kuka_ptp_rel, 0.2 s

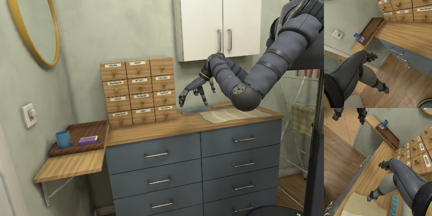R joints 12 14 -6 122 31 -95 -14, 472 -171 174, 0 0 -100, 82 57 0, 96, tips 15 -12 123, 21 106 124, 4 106 125, -13 107 122, -28 104 102. L joints 38 28 -55 119 14 -100 66, 491 99 173, 0 0 -100, -99 -14 0, 96, tips 15 12 123, 21 -106 124, 4 -106 125, -13 -107 122, -28 -104 102. Torso joints 882. Base. Camera 291 1065 419, 35 -90 -25, -94 -34 -9

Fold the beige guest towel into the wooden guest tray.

R: PTP_REL {A1 0.05, A2 -0.03, A3 -0.07, A4 -0.03, A5 -0.07, A6 -0.01, A7 0.03}
L: PTP_REL {A1 -0.02, A2 -0.03, A3 -0.02, A4 -0.10, A5 -0.03, A6 0.10, A7 0.00}
SET_base({forward 0.0, left 0.0, turn_left -7.16})
